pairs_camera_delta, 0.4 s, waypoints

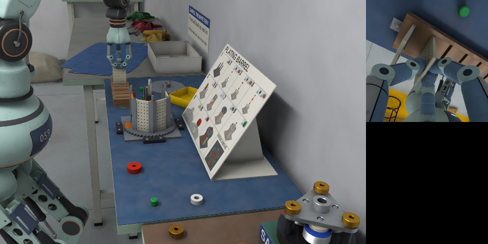R -245 -220 1517, -3 90 43, 21 42 -88, 2, tips 0 -10 147, 6 5 146, -6 5 145. Base. Camera 556, 3 -90 -43

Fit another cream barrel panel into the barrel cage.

position x=+13 y=-29 z=-18 grip=+3 thumb thumb_x=+0 thumb_y=+16 thumb_z=-9 index index_x=-17 index_y=-13 index_z=-13 middle middle_x=+17 middle_y=-12 middle_z=-12 | base forward=+0 left=-1 turn_left=+0.0
